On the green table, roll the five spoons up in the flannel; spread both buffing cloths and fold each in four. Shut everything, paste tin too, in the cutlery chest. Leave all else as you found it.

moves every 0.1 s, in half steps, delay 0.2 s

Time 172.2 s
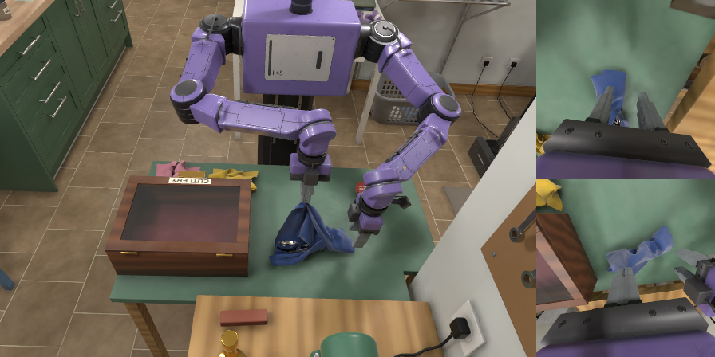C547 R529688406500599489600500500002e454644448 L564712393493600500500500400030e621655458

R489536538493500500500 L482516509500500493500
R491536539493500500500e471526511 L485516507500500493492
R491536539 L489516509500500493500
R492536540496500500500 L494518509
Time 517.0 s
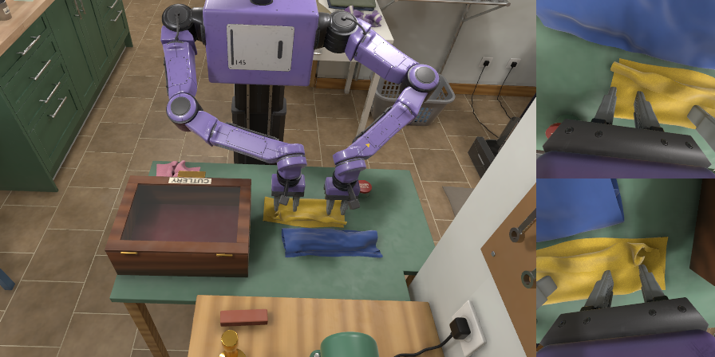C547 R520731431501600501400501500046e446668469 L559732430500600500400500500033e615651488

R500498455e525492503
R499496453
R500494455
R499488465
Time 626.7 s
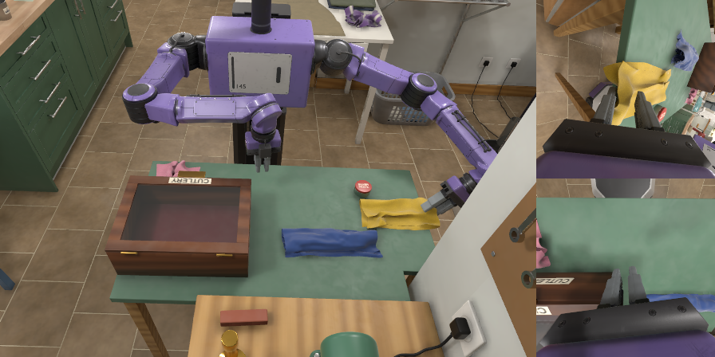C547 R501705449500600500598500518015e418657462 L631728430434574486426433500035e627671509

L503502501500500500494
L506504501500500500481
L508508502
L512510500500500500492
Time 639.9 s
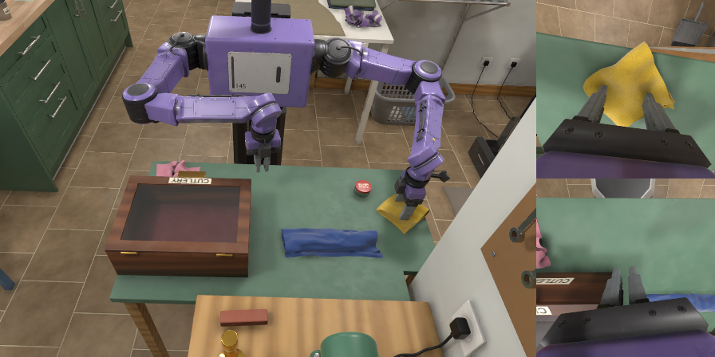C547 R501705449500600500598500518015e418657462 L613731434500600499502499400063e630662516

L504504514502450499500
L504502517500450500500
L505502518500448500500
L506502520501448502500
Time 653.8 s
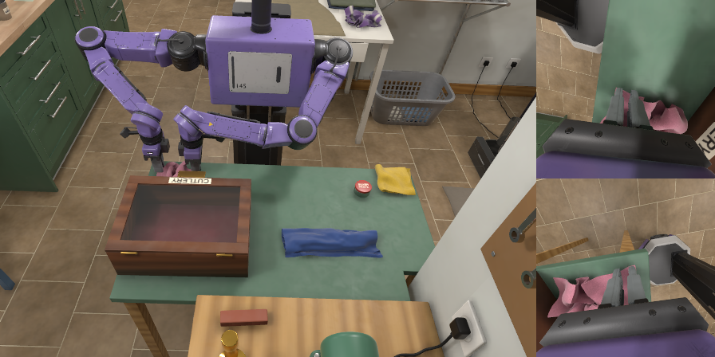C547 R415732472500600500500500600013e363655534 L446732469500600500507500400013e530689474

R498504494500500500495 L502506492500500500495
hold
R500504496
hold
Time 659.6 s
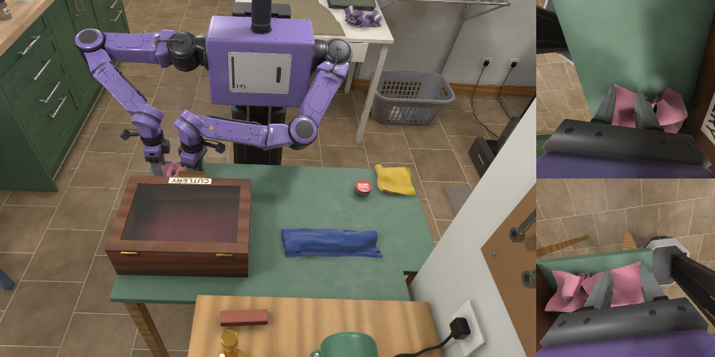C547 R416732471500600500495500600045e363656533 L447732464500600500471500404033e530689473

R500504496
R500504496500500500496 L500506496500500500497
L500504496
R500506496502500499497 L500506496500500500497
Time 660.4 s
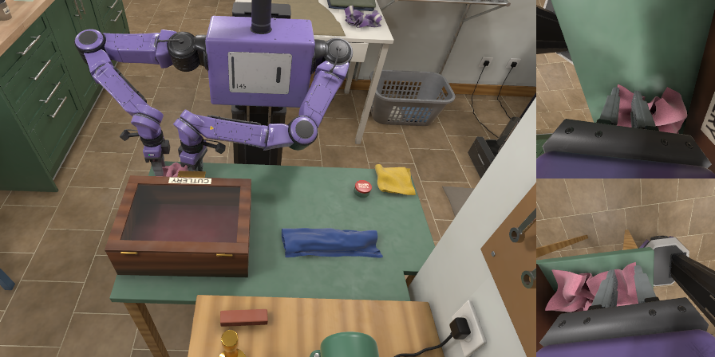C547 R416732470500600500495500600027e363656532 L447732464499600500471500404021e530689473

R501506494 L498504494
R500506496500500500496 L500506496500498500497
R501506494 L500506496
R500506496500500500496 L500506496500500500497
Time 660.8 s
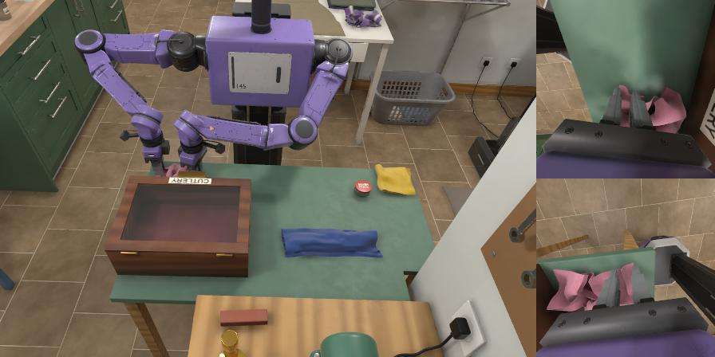C547 R416732469500600500495500600020e363656531 L447732463499600500471500404016e530689473

R498504494
R498506494500500500496 L500506496499500498497
L498506494
R501506494500500500497 L498506494499500498497
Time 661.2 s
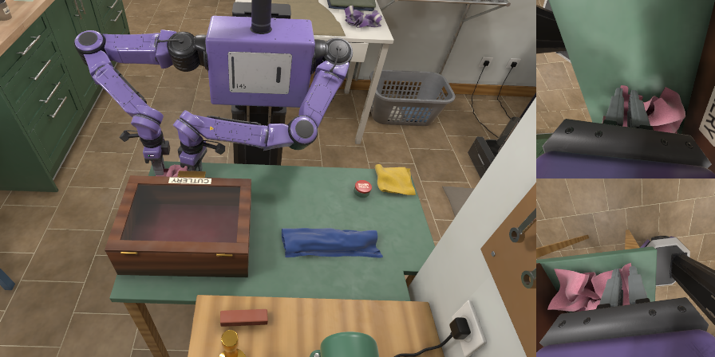C547 R416732469500600500495500600012e363657531 L447732463499600500471500404011e530689473

R500506493
R500506496502500499495 L500506496500500500495
R498506494 L498506494
hold
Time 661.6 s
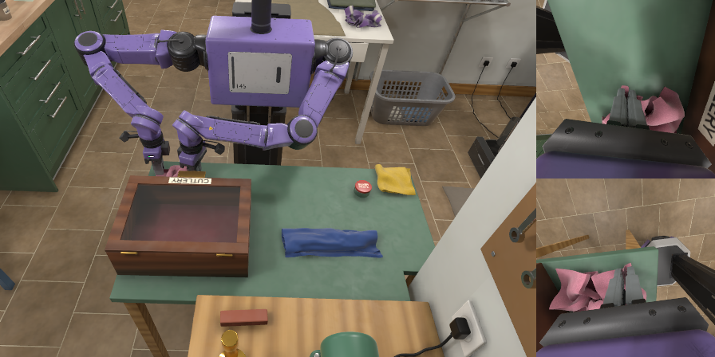C547 R416732468500600500494500600003e363657530 L447732463500600499471499404001e529689473

R500506496
hold
hold
R501502497 L500502496
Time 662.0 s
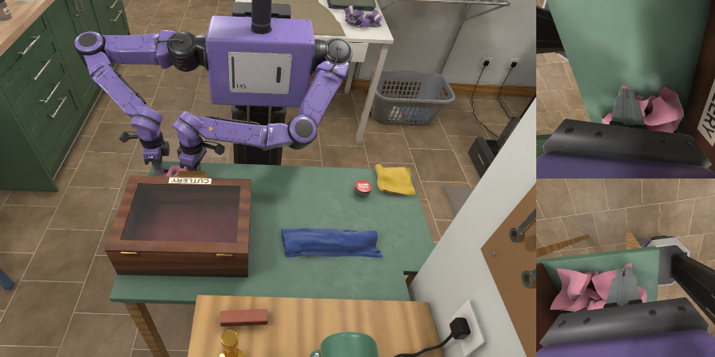C547 R416732468500600500494500600003e363657530 L447732462500600500471499404001e529689473

R501490497e501486497 L501490497e501486502
R501472497e501468497 L501474497e501468502
R499450498e501448497 L499452498e500450500
R501434502e501442502 L501434502e498438497
R501432502e499442503 L501430502e500436496
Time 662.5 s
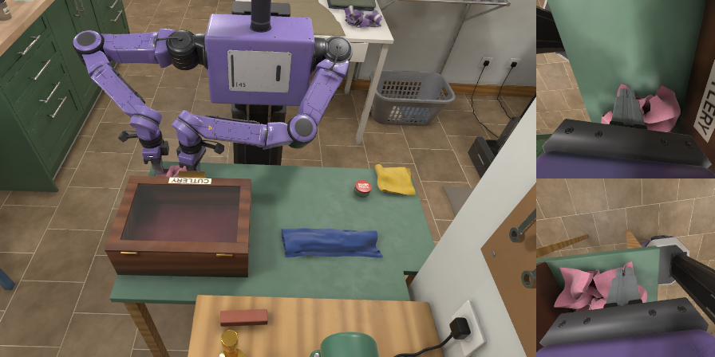C547 R416728467500600501494500600003e363653530 L447729462500600500471500404001e530685473

R500436500e500444500 L501436502e499440498
R499442498e499442498 L500442500e500442500
R500444500e499442498 L500444500e500442500
R500444500e499442498 L500442500e500442500
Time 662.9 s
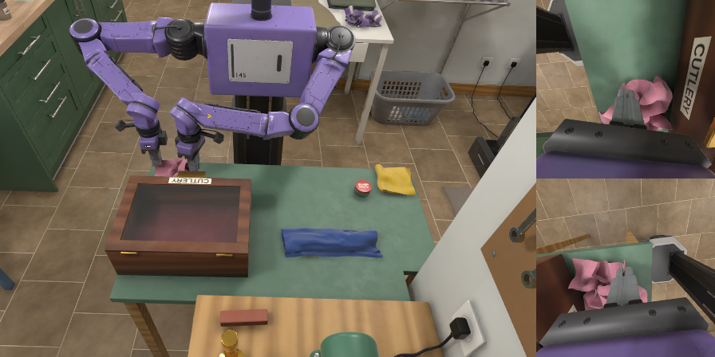C547 R416718467500600500494500600003e363644530 L447718462500600499471499404001e529675473

R501446502e501444497 L500446500e498444501
R500456500e500446496 L500456500e500452504
hold
R500488500
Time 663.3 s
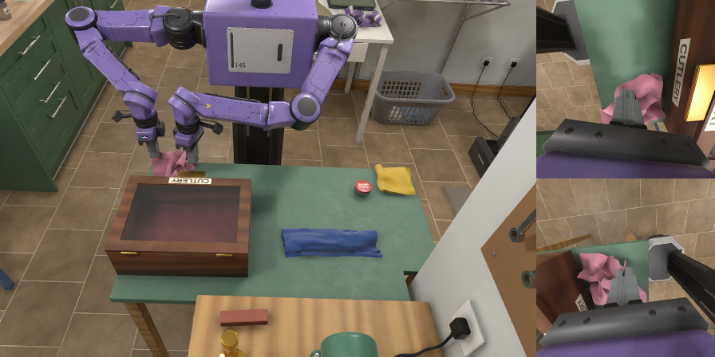C547 R416709468500600500494500600003e363635530 L447710462500600499471499404001e529666473

hold
hold
hold
hold
R504488495498502501500 L512488500500496500500
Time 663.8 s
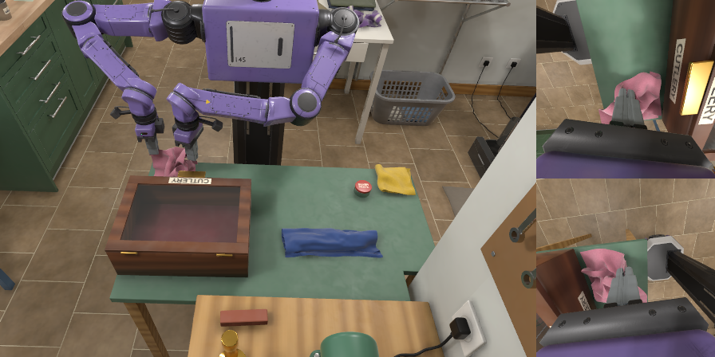C547 R416708468500600500494500600003e363633530 L447708462500600499471499404001e529664473

R508476490496502500500 L522476498497492499500
R515458483493502500500 L537458495494488502500
R522446479491502501500 L551444494491484501500e547476470
R529436475488504500500 L562436494491480501500e557470466
R536434475487504501500 L570432491490478499500e560462464
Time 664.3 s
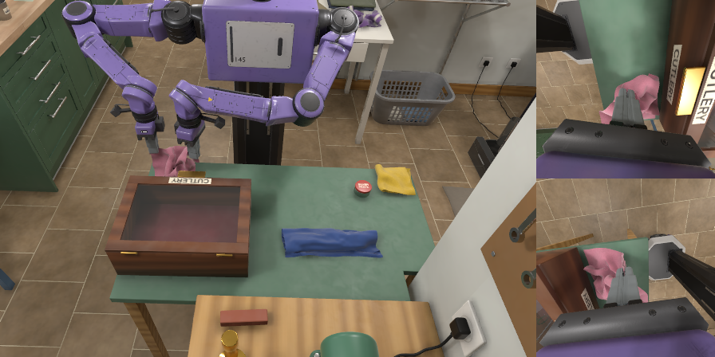C547 R417704466500600498495502600003e363632529 L450704462499600497475497403001e534662470

R540438474487504501500 L576436489490478499500e567458464
R544442477488504500500 L579440490490480499500e571456467
R551446479488502500500 L583446490490484499500e576456471
R560450483490502499500 L586450490490488499500e579458476
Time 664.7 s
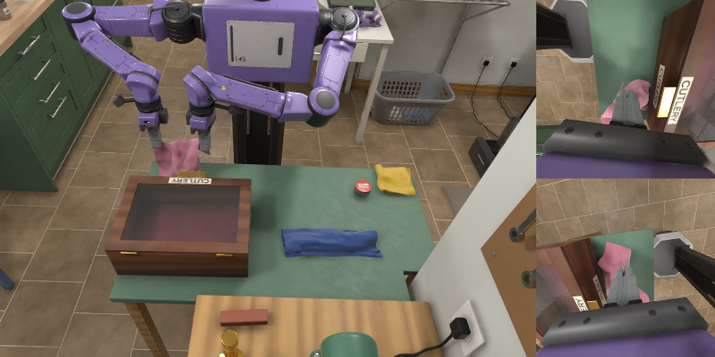C547 R422694462499600491497509600003e363633525 L461694460499600491486491401001e545657465

R570452486490502499500 L591452490490492499500e583460481
R577454487490502499500 L592454491490494499500e586460486
R567462490491500501500 L578462493493494500500e573468492
R543476494 L552476496
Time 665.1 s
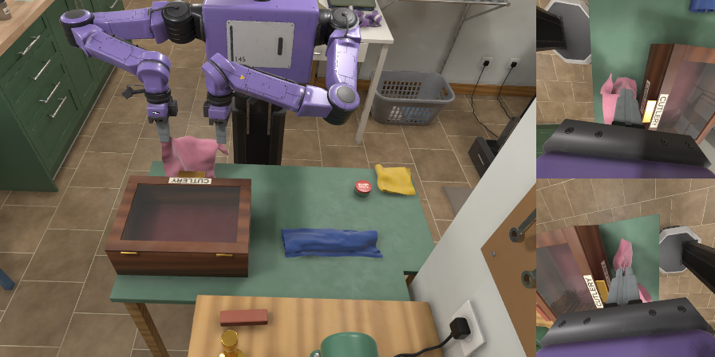C547 R432686459500599486499514599003e365635516 L474686459499599485493485401000e558651461

R519490497497500499500
hold
R500500500
hold
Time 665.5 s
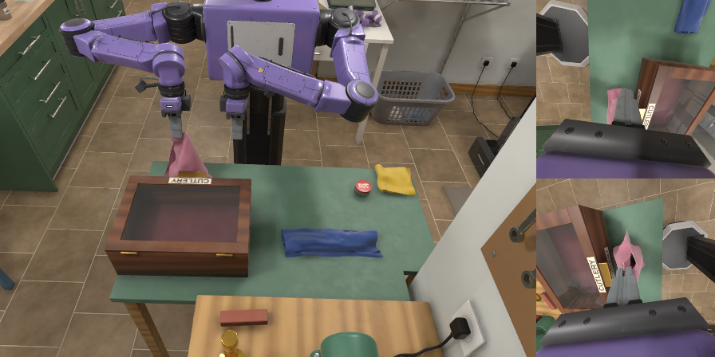C547 R439682458499598482499518598003e367636510 L483682458499598483495483402000e564648461

hold
hold
hold
hold
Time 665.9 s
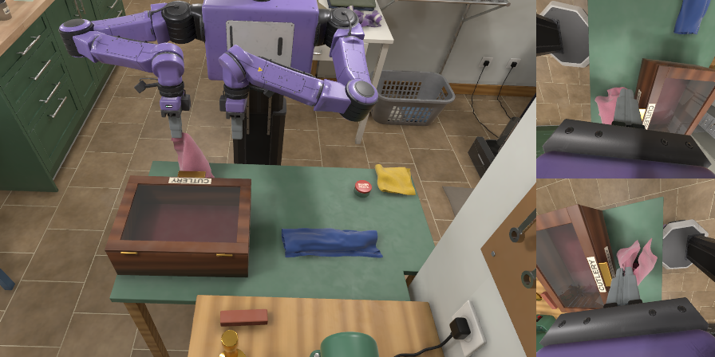C547 R439682458500598482499518598003e367636510 L482682458500599483495483402000e564648461

hold
hold
R500484500 L504494500500500500506
R501468502 L510488501500500500508
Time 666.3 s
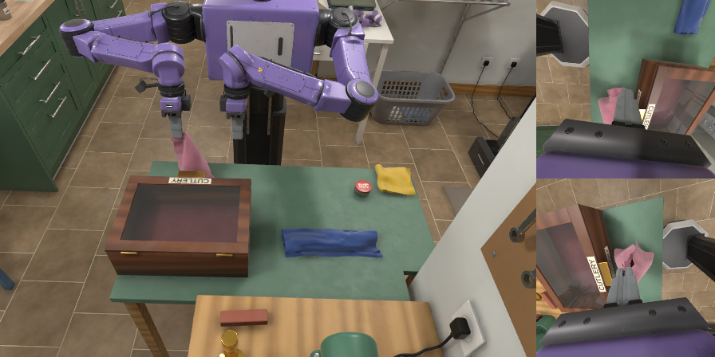C547 R439682458500598482499518598003e367636510 L482682458500599483495483402000e564648461

R503442501502500499500 L516478499
R507424500 L523472499503498501505
R509412499503500501500 L531468500
R513410499 L538468500503498501505
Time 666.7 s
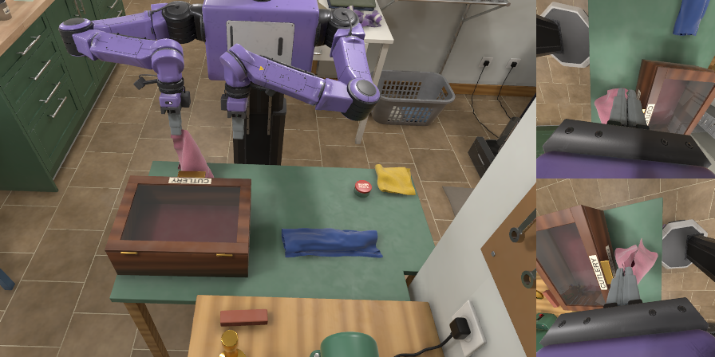C547 R439677458500598483499517598003e367634509 L484680458500599483495483402011e566646460

R518416498506502501500 L542468499503498501500e537478502
R521422499 L546472497504498500505e541484505
R521432499e521476458 L548476498e545488507
R522442498503500501500 L553480497504498500503e549488509
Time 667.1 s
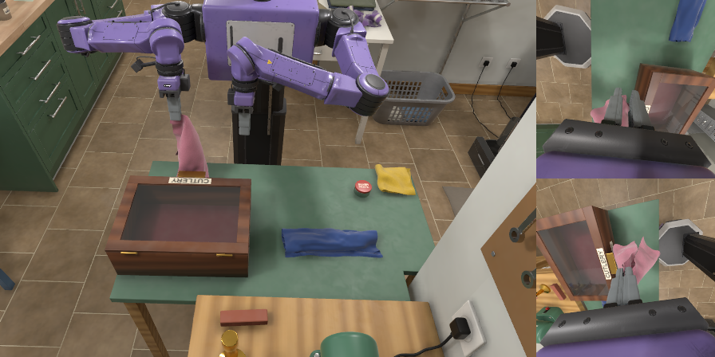C547 R441663458500599484499516599003e369629503 L490675458499599484496484401021e572642461

R529452498 L557486497e558490513
R540458496 L563488495502498499504e560492516
R551464494 L572490494502498499500e566498522
R561466492 L581492493502498499504
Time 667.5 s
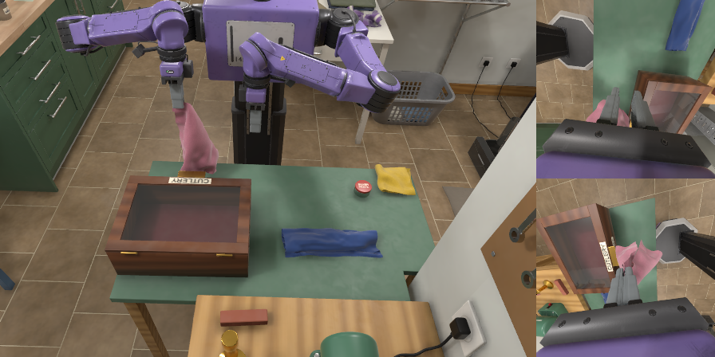C547 R445654458500599486500514599003e373626496 L498672457499599486497486401028e580640463

R570470491 L587494492503498501500
R579472490 L591492490503498501504
R583476490 L592494491504496500500e581504546
R585478488 L593494490503496498504e576508549
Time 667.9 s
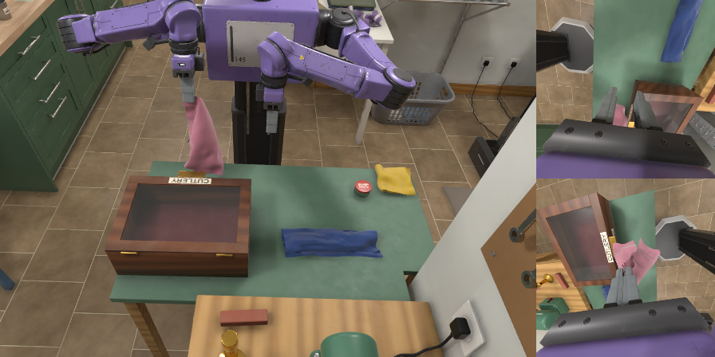C547 R454648456499599486500514599003e380621487 L510671456499599487498487401036e593641468

R585484488 L591498490e574508553
R584488487 L588498489502498499500e569506556
R581494486 L583500490
R579498486e570492453 L581500489502498499503
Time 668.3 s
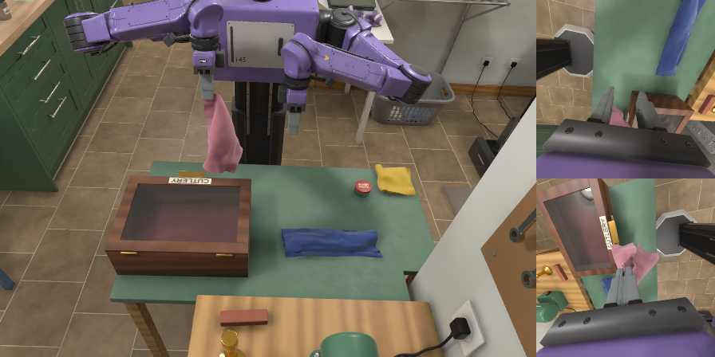C547 R468645455499599486500514599003e391615478 L525670455500599489500489401040e605642476

R577498484 L579504490
R578500481 L576504489503500498500
R579500478 L573506489e552490559
R579500478 L573508489e549484561
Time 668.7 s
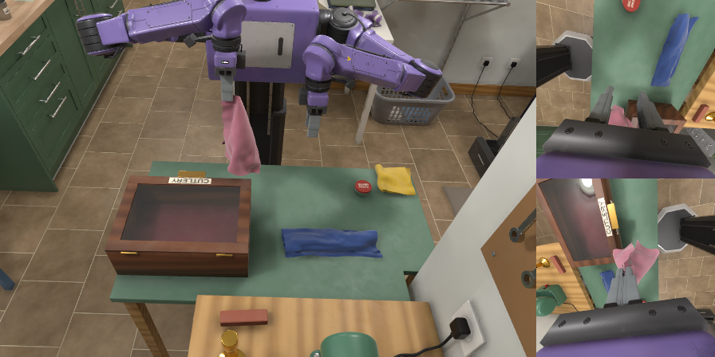C547 R480645452499599486500514599003e402613471 L538670453500599489501489401043e614643485

R578500477499500498500 L574510486503500501500
R579500476e575500473 L572512487503500501504
R580500473e579504476 L572514487
R582500472e581504479 L570516486502500499504e532484558
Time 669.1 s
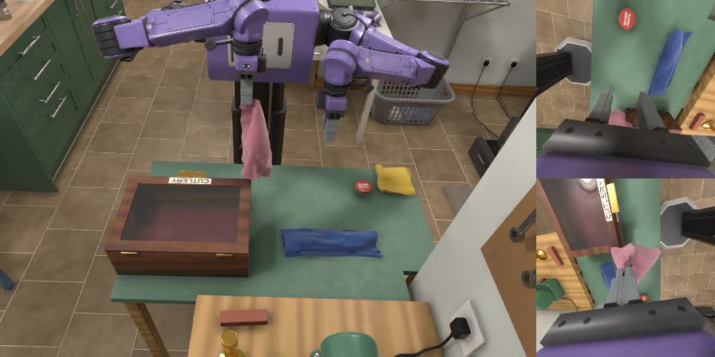C547 R493645449499599486500514599003e414612466 L549671451500600491500491400043e621641495

R582500469e582504483 L571516485
R582500469e580504487 L569518485
R576500471e577504491 L562518486
R570500472e572504494 L556518488
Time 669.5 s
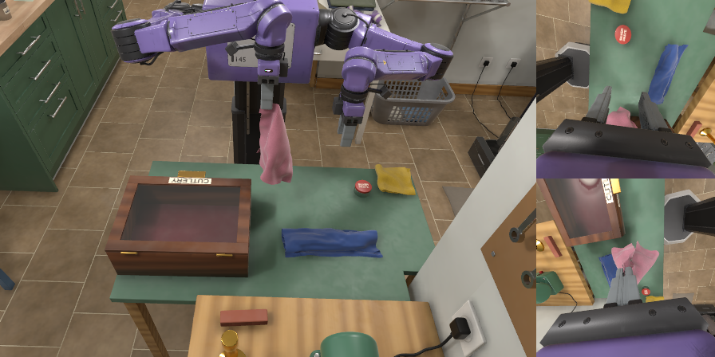C547 R506645444499599486500514599003e427612463 L561674449500600492500492400048e626639504

R556500476e560506497 L546514490502500499500
R542500480 L535510492
R525500487 L520506494
R512500492
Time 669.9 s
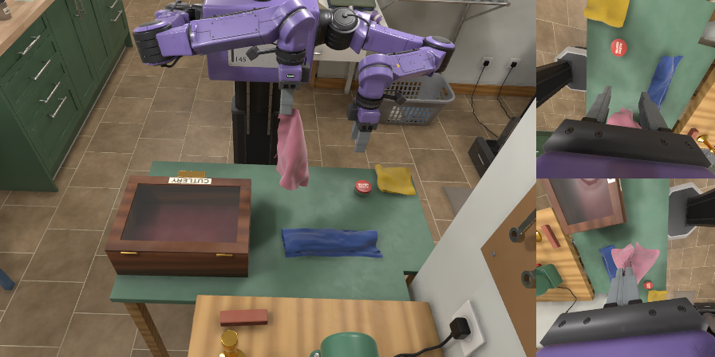C547 R517645440499599487500513599003e438613462 L570677447500600493500493400048e628638509

L503502501500500500500
hold
hold
hold
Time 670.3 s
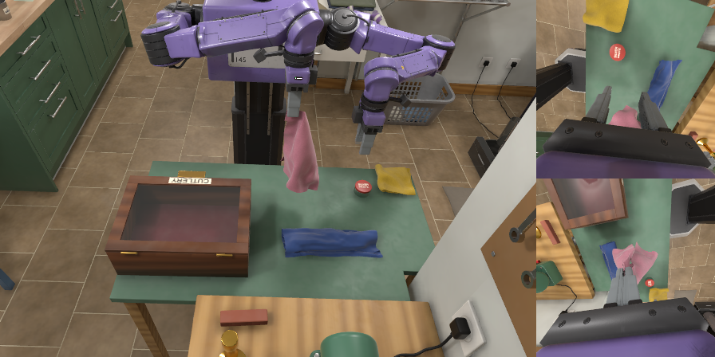C547 R519645439500599486500514599003e440613462 L571677446500600493500493400048e628638510

hold
hold
hold
hold
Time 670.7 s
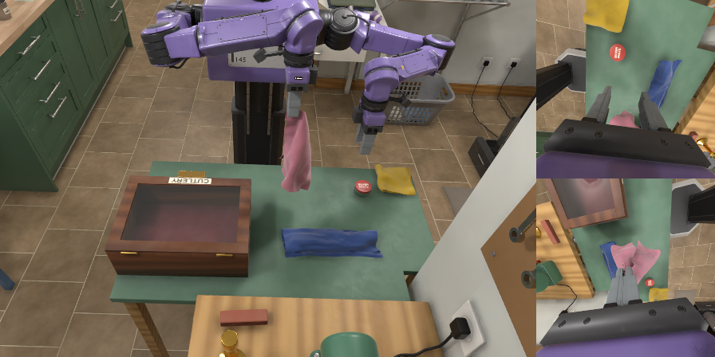C547 R519645439500599486500514599003e440613462 L572677446500600493500493400048e628638510

hold
hold
hold
hold
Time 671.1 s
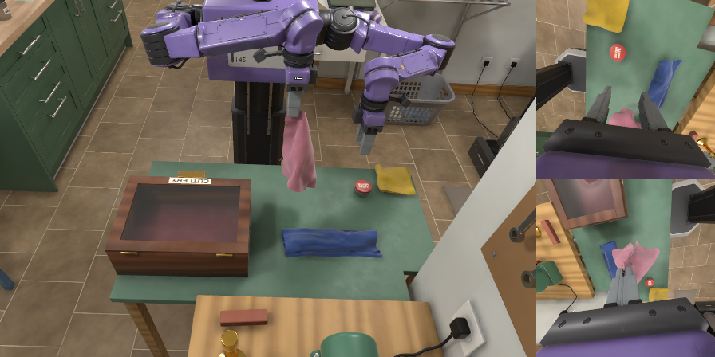C547 R519645439500599486500514599003e440613462 L572677447500600493500493400048e628638510

hold
hold
hold
hold
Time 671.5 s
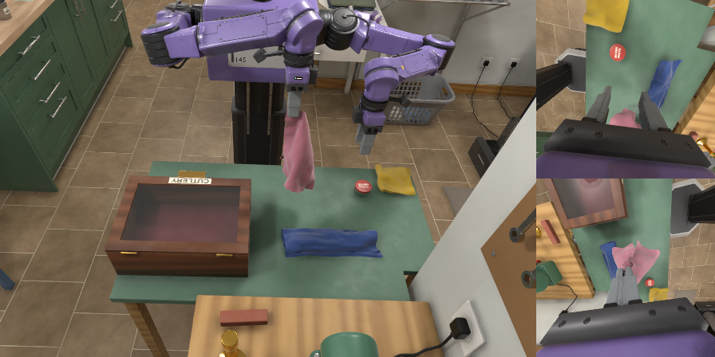C547 R519645439500599486500514599003e440613462 L571677446500600493500493400048e628638510

hold
hold
hold
hold
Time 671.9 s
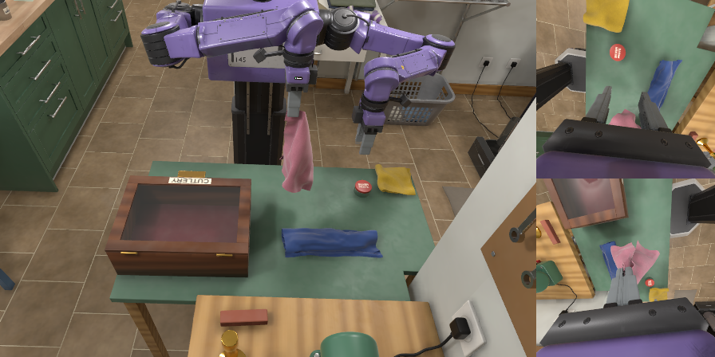C547 R519645439500599486500514599003e440613462 L572677446500600493500493400048e628638510

hold
hold
hold
hold
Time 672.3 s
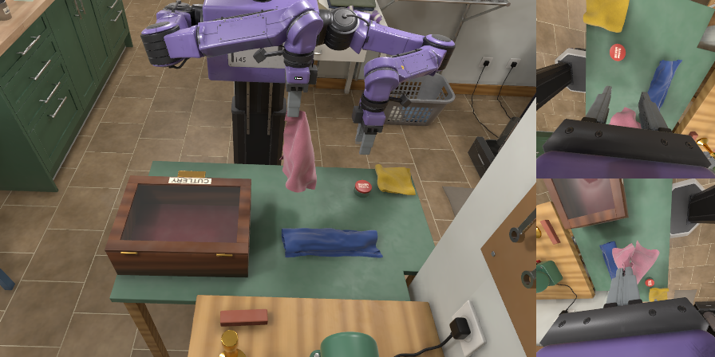C547 R519645439500599486500514599003e440613462 L571677446500600493500493400048e628638510

hold
hold
hold
hold
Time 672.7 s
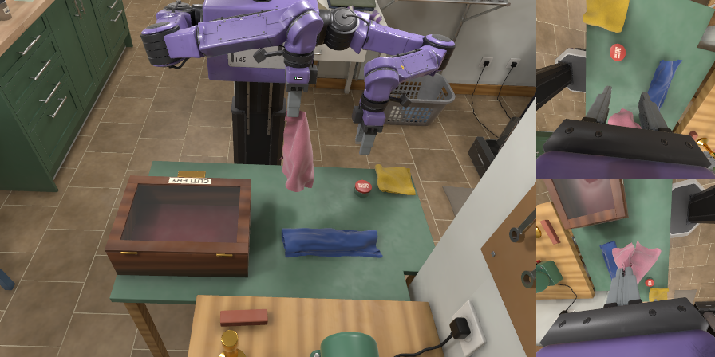C547 R519645439500599486500514599003e440613462 L571677446500600493500493400048e628638510

hold
hold
hold
hold
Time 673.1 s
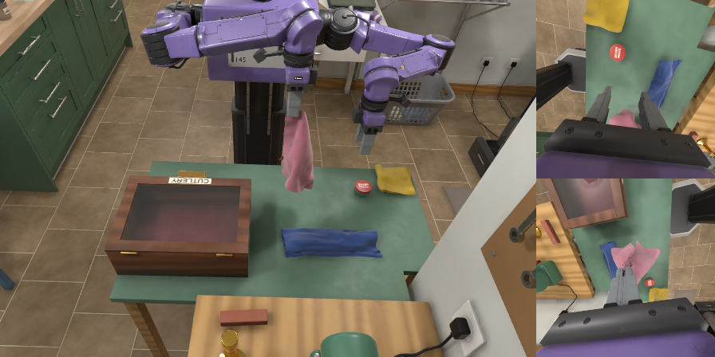C547 R519645439500599486500514599003e440613462 L572677446500600493500493400048e628638510

hold
hold
hold
hold
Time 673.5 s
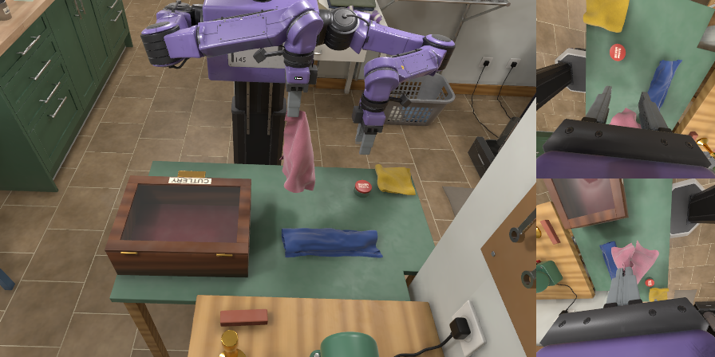C547 R519645439500599486500514599003e440613462 L571677446500600493500493400048e628638510

hold
hold
hold
hold
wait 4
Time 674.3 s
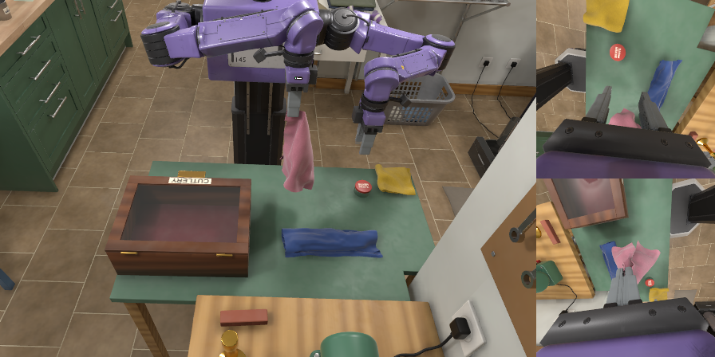C547 R519645439500599486500514599003e440613462 L571677446500600493500493400048e628638510

hold
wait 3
R501500497500504500500 L497500495497496502500
R501498494501510497500 L494504490494492506500
R504498491501518497500 L492506484488486510500
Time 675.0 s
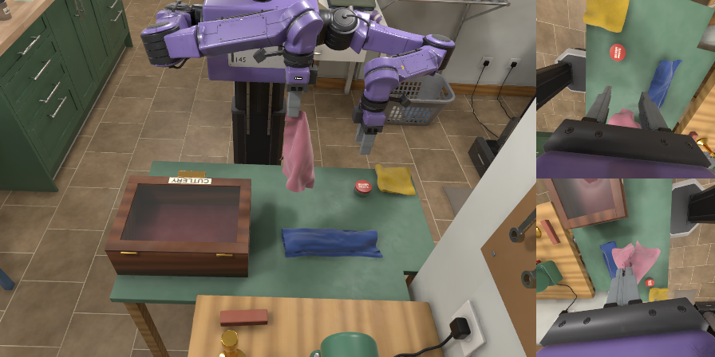C547 R519645439500599486500514599003e440613462 L571677446500600493500493400048e628638510

R506498487500526496500 L490510478484480512500e506488517
R506500484500530496500 L488510474481476515500
R506500484498534494500 L486510471479474516497
R506500484498534494500 L484512472477474517500
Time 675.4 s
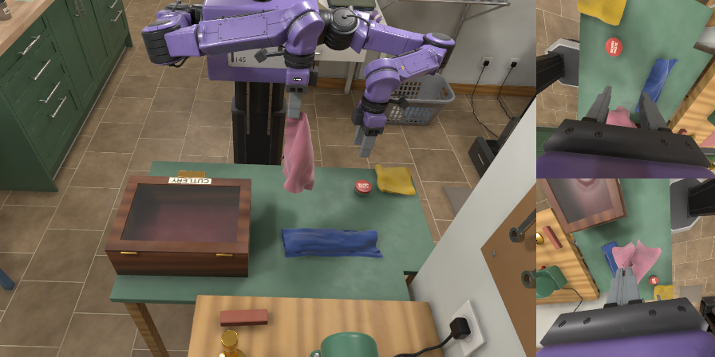C547 R520645437500599486512514598003e441612463 L570679443495599485511486402048e629637512

R505500482498536494500e508494502 L483512470477474517497
R505500482498534494500e510496501 L482510471477474517500
R507500481498536494500e513496501 L483510473477474517500
R508500483498534494500 L481508474477472517500
